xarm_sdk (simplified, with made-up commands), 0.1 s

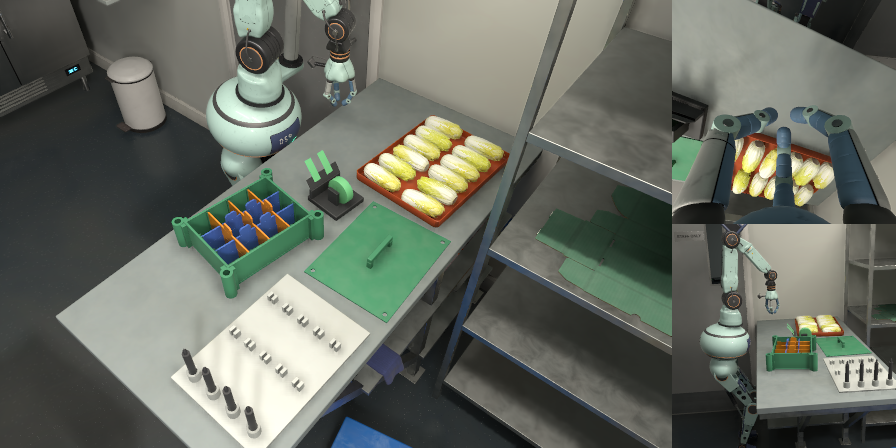R 239 71 163, -1 0 -100, 17 99 0, 18, tips 0 -17 146, 15 8 147, -15 9 147. Base. Camera 1125 -1049 1152, -42 53 -74, 78 63 1
arm.set_servo_cartesian([239.3, 71.3, 163.2, -179.7, -0.4, 170.4])
arm.set_gripper_position(110)
arm.move_thumb(0.0, -17.2, 146.5)
arm.move_index(15.1, 8.4, 146.7)
arm.move_middle(-15.0, 8.6, 146.7)
base.move(0.0, 0.0, 0.0)

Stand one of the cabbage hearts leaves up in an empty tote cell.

arm.set_servo_cartesian([249.6, 69.1, 173.2, -178.2, -1.0, 166.8])
arm.set_gripper_position(266)
arm.move_thumb(0.0, -35.2, 146.5)
arm.move_index(30.1, 17.4, 146.7)
arm.move_middle(-30.0, 17.6, 146.7)
base.move(0.0, 0.1, 0.0)
